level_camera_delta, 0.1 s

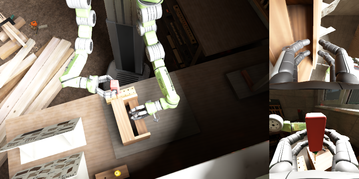R -133 1056 448, 98 14 -12, -12 -4 -99, 35, tips 19 -22 145, 18 28 147, -18 28 147, -18 -22 144. L -36 1234 340, -93 24 -30, -23 -97 -7, 23, tips 19 19 147, 18 -20 146, -18 -19 146, -18 19 147. Base. Camera 2208, -2 92 38, 100 2 0

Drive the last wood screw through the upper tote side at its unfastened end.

R502507500502500500485t500537481i500445464m500445466r500547470 L500501499500500500499t500500500i500500500m500500500r500500500 B500500500
